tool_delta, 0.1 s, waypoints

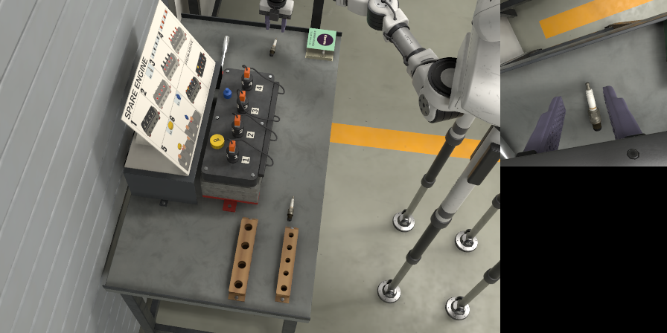R 88 1615 1464, 1 100 0, 97 -1 -23, 44. Base. Camera 1681, 0 87 48, 100 0 0

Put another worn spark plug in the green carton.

R501502507500500500500 B500500500
